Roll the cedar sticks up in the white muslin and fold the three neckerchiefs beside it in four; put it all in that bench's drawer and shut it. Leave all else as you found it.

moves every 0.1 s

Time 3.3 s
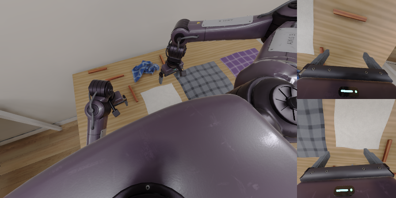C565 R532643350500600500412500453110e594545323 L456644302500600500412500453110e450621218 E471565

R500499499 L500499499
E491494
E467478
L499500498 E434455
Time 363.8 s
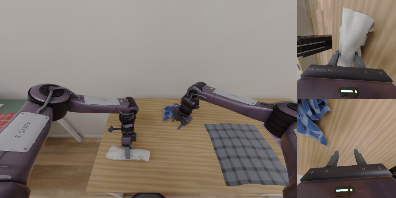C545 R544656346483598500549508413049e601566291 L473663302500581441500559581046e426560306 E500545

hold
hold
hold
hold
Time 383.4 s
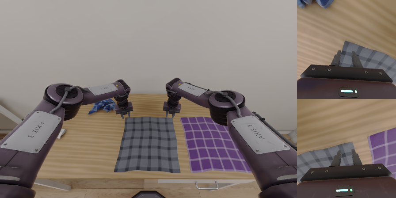C545 R539668370500600499598500481032e561568305 L461668369500600499597500523034e437562307 E500545

R500509507501488500500 L505509510501516500500e534522498
R500507505501489500500e463517493 L504508508501514500500e535522495
R500504502501492500500e474513494 L503505505501510500500e529520495
R500501499501495500500e487508496 L503502502501506500500e520515495
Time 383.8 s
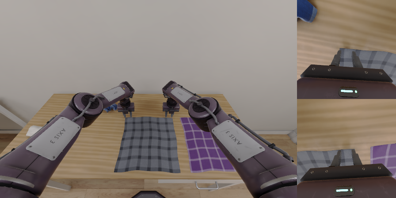C545 R539672374500600500600500497032e548574303 L463672374500600499600500504034e449570305 E500545

R502500497 L501500499500503500500
R501499495500499500500 L500498497500501500500
hold
hold
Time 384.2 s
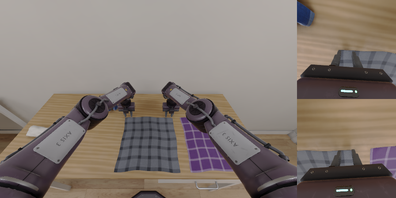C545 R539673375500600500600500500032e546575303 L463673375500600500600500500034e452572305 E500545

hold
hold
R501502494 L500502494
R500506493500501499500 L500506494
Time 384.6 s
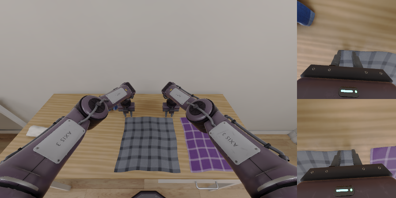C545 R539674375500600500600500500032e546575303 L463673375500600500600500500034e452572305 E500545

R499507493e499504499 L500507494
R499505494501500500500e503501500 L500506495
R501503494e502502499 L500505495
R501502495e499504499 L501503495
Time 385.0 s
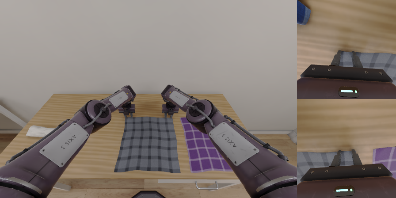C545 R539677374500600500600500500032e547576303 L464677375500600500600500500034e454576303 E500545

R501501495e497505498 L499501495
R501500495e496505498
Re497504498 L499500496500500500497
R501500495 L499500496500500500508
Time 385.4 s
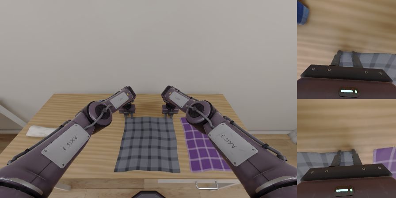C545 R539678374500600500600500500032e547576303 L464678375500600500600500500034e455577303 E500545

hold
L499500496501500500490
hold
hold
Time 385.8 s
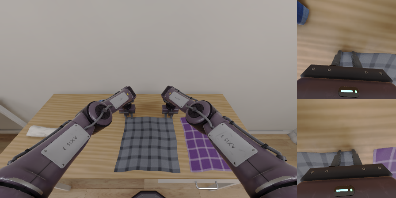C545 R539678374500600500600500500032e547577303 L464678375500600500600500500032e455577303 E500545

hold
hold
L498499495500500500508
hold
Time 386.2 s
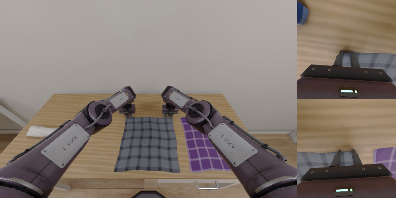C545 R539678374500600500600500500033e546577303 L464678375500600500600500499023e454577303 E500545

L498500496
hold
hold
hold
R500500495500500500495 L500500495500500500495
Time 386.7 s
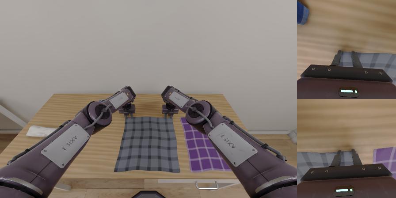C545 R539678374500600500600500500032e547577303 L464678375500600500600500500032e455577303 E500545

R499500495 L501500495
R498500495 L502500495
R497500495 L503500495
R497500495 L502500495500500500495
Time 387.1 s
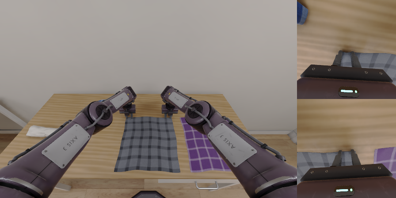C545 R538678374500600500600500499027e546577303 L464678375500600500600500500027e455577303 E500545

R498500496500500500495 L502500496
R497500496 L502500496500500500495
R497500495500500500495 L503500495
R498500495 L502500495500500500495
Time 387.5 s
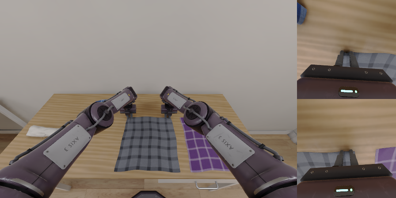C545 R537678374500600500600500499018e545577303 L465678375500600500600500500018e456577303 E500545

R498500495500500500495 L503500495
R498500495 L502500496500500500496
R498500496500500500496 L502500496
L501499496500500500497
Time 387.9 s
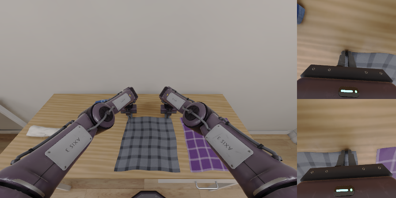C545 R536678374500600500600500499010e544577302 L467678375500600500600500500003e457578303 E500545

R500500495500500500497
L499500496500500500497
R500500495500500500497
hold
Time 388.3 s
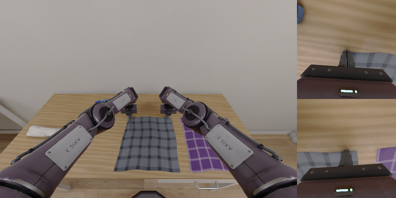C545 R536678374500600500600500499000e544577302 L467678375500600500600500500003e457578303 E500545

L499500496501500500505
hold
L500500496500500500500
hold
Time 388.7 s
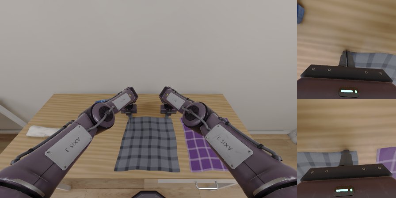C545 R536678374500600500600500499000e544577302 L467678375500600500600500500003e457578303 E500545

hold
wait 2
R501498496500500500508
R501496496500500500512
R501494496
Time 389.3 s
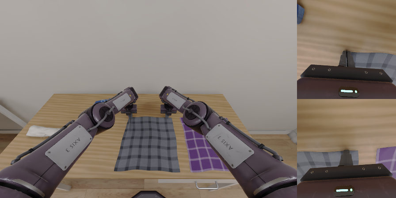C545 R536677374500600500600500499000e544577302 L467678375500600500600500500003e457578303 E500545

R501493496500500500538
hold
R502497495
hold
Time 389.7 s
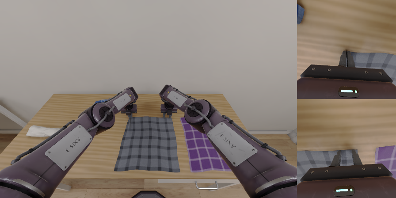C545 R536676374501600500600499499038e545575303 L467678375500600500600500500003e457578303 E500545

hold
hold
hold
R500500496
R500501496
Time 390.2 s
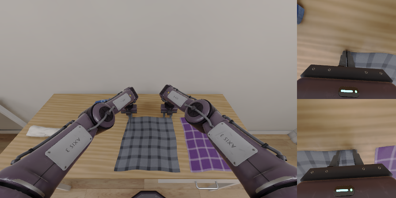C545 R536676374501600500600499499038e545576303 L467678375500600500600500500003e457578303 E500545

R500501496
R501501496
R501502496
R501501496
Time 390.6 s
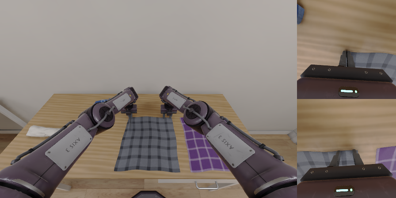C545 R536678374500600500600500499038e544577302 L467678375500600500600500500003e457578303 E500545

hold
hold
hold
R501499496501500500497
hold
